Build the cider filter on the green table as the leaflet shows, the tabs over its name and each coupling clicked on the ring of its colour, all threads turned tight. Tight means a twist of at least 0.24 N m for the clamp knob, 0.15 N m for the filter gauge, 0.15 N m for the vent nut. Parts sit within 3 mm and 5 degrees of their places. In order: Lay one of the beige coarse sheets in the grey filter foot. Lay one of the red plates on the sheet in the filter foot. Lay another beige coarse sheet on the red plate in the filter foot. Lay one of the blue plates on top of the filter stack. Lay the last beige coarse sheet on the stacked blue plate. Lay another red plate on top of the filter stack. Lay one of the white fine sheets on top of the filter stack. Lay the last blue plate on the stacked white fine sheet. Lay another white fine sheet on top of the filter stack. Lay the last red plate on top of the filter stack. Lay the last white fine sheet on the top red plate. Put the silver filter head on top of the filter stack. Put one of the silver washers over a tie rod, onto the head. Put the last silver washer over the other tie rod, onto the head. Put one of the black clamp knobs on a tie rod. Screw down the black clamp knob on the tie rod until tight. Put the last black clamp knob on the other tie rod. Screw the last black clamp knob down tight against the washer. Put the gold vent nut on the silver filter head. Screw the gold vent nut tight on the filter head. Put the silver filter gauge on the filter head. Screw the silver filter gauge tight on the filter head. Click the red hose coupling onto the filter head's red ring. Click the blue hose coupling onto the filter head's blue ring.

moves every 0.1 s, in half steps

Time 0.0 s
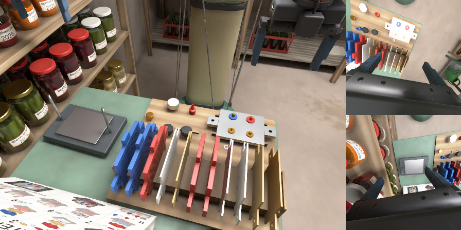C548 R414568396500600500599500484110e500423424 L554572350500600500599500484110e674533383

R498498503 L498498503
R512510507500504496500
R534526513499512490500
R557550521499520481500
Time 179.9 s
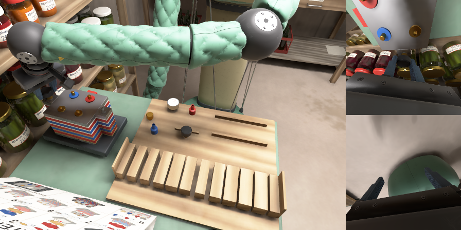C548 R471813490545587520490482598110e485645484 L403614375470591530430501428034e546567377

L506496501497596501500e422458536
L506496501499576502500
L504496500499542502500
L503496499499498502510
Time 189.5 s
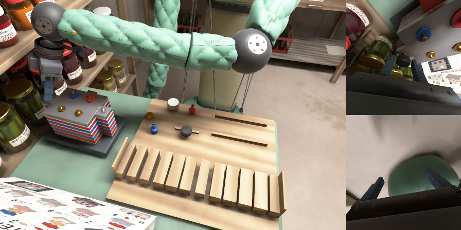C548 R471813490545587521490482598110e485645484 L402614374464591477554500416044e548584386

L503496499500458500500
L503496499500502500486
L504498500500548500500
L505498503500580500500e525472464
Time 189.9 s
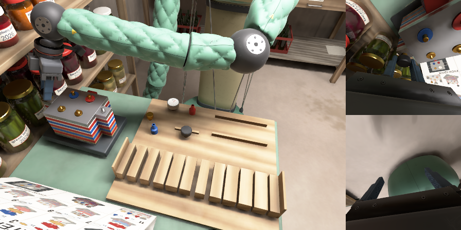C548 R471813490545587521490482598110e485645484 L402614374462591481544500410034e547585386

L504496505500592500500
L504496505500596500500
L504496505500598500500
L504496505500598500500e479464493
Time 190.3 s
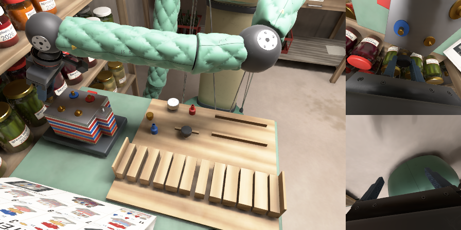C548 R471813490545587521490482598110e485645484 L402614375459591509479500402034e550579380

L506496506500598500500e466438487
L507496504500598500500e453422489
L508496502498598499500e436430507
L506496501498596499500e423446530
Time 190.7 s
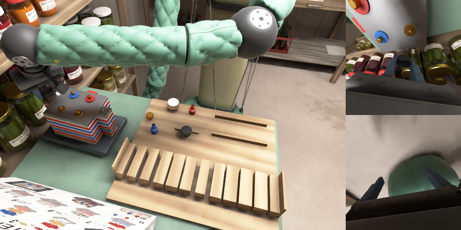C548 R471813490545587521490482598110e484645484 L403614375474590534422501438034e544567378

L507496500497584501500
L505496499499550502500
L504496498499506502510
L502496497497460501500
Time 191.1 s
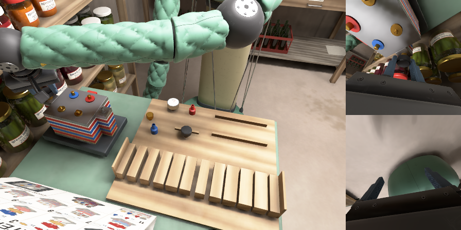C548 R471813490545587520490482598110e485645483 L403614376483591539409500459035e536562382

L503496495498426499500
L502496497500408500500
L499496502501404503500e543562501
L498494503499404502500e523590532
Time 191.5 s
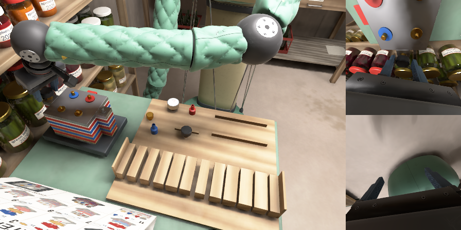C548 R471813490545587521490482598110e485645483 L403614374463591520452500412044e547570378

L499498502500402500500
L500498500500402500500e502552529
L502498497500400500500
L504498498500400500500
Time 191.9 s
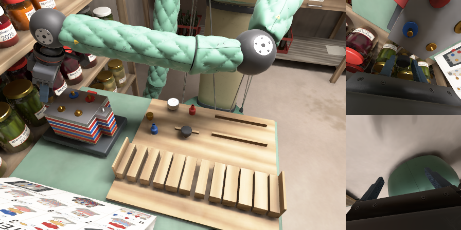C548 R471813490545587520490482598110e485645484 L402614374459591492520500402044e550584384

L502496497500404500500
L503496499500416500500
L504496500499448502500
L504496500499488502486
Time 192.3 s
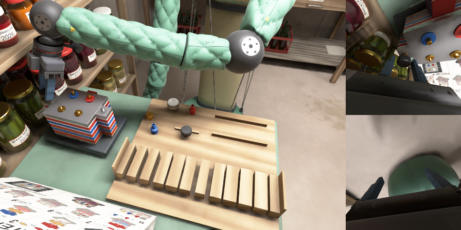C548 R471813490545587520490482598110e485645484 L402614374467591473563500422044e545587389

L504496500500536500500e510486483
L502496501500572500500e523470465
L502496504500592500500e523462460
L502496504500598500500
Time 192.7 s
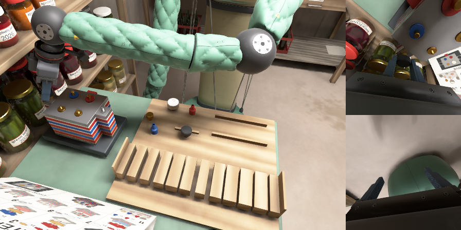C548 R471813490545587521490482598110e485645484 L402614374458591492518500402035e550583384

L502496504500600500500
L504496505500600500500e484458484
L504496505500598500500e471438481
L505496503500596500500e456428489
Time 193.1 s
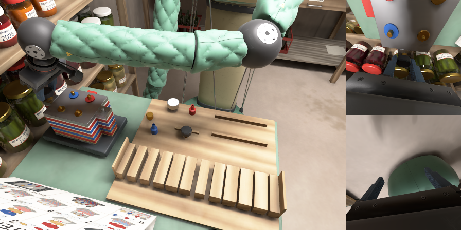C548 R471813490545587520490482598110e485645484 L402614375463591521451501413035e549575379

L505496503500598500500
L505496503498596499500
L506496501499590502500
L504494500499558502500
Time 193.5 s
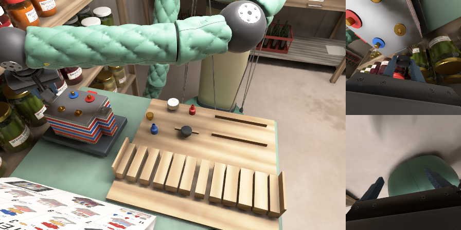C548 R471813490545587520490482598110e485645484 L403614375483591539409501459035e538565382

L504494500499526502500e466476515
hold
hold
L502496497499466502510
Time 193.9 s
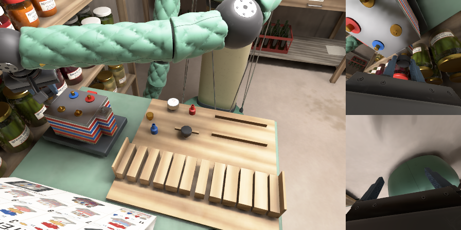C548 R471813489545587520490482598110e485645483 L403614375485591539408501462035e535562382

L499496497499430502509
L500496496499408502500
L501496498500404500500e542572508
L500496500500404500500e526598535
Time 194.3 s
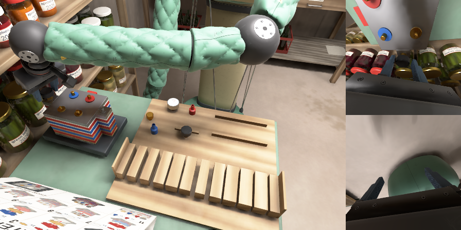C548 R471813490545587521490482598110e485645483 L403614375464591522448500414044e547572379

L499498502500404500500
L500496500499402502500
L502496497499400502500
L504498498500400500500
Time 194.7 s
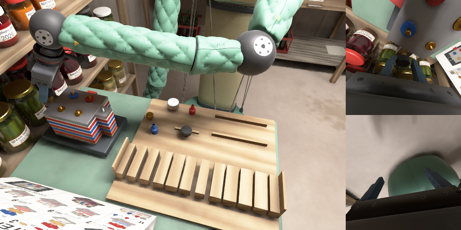C548 R471813490545587520490482598110e485645483 L402614374458591493516500401044e550584384

L503496499500402500500
L503496499500410500500
L503498499500442500500
L503496502500478500486
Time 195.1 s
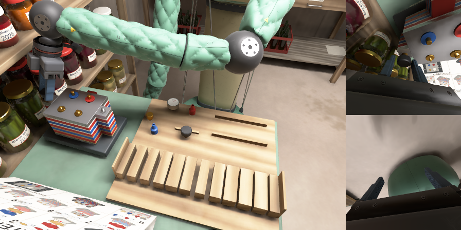C548 R471813490545587520490482598110e485645483 L402614373467591474563500422044e545588390

L504496500500528500500
L503496502500566500500
L503496502500590500500e523474467
L502496504500598500500e516460463
